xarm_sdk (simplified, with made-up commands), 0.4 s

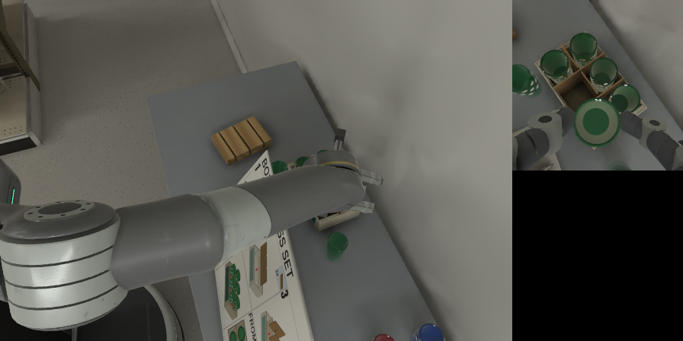R 772 89 171, 24 46 -85, 89 -46 0, 41, tips 0 -34 176, 30 97 176, 0 30 178, -30 94 176. Camera 538 -346 964, 9 53 -84, 98 -18 -2
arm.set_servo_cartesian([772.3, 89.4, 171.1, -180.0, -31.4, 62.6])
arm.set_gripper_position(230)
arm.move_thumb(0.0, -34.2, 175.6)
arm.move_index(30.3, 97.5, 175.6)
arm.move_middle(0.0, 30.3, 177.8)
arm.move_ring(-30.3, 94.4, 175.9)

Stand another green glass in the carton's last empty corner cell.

arm.set_servo_cartesian([773.0, 89.8, 162.4, -180.2, -31.3, 62.6])
arm.set_gripper_position(147)
arm.move_thumb(0.0, -23.1, 173.0)
arm.move_index(30.3, 97.2, 175.8)
arm.move_middle(0.0, 13.6, 173.2)
arm.move_ring(-30.3, 94.4, 175.8)
